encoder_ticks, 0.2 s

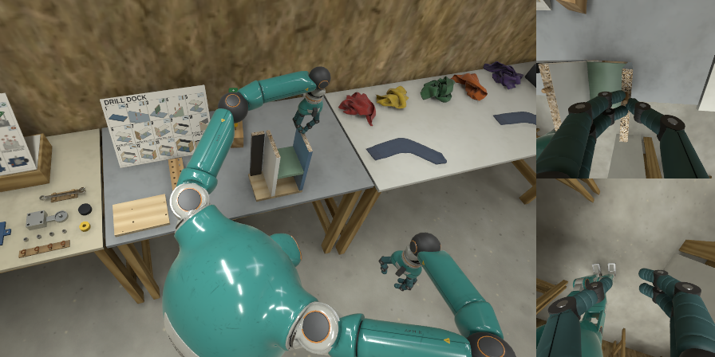R joints 120 87 -117 122 -74 68 -41, 369 -302 194, 0 1 -100, 0 -100 -1, 36, tips 0 -27 145, 12 26 147, -12 26 146. L joints 107 52 -86 58 -74 99 -2, 569 256 303, -4 5 -100, 86 -51 -6, 0, tips 0 9 145, 12 -8 147, -12 -4 145. Torso joints 486. Base. Camera -230 -227 1235, 46 36 -81, 69 -73 7
3413,3035,715,3434,1202,2818,1584,36,0,-27,145,12,26,147,-12,26,146,3271,2638,1073,2708,1209,3175,2023,0,0,9,145,12,-8,147,-12,-4,145,486,0,0,2048

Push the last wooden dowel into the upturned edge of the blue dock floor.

3414,3035,715,3434,1202,2818,1584,36,0,-27,145,12,26,147,-12,26,147,3271,2638,1072,2709,1209,3175,2023,0,0,9,145,12,-9,147,-12,-4,145,486,0,0,2048
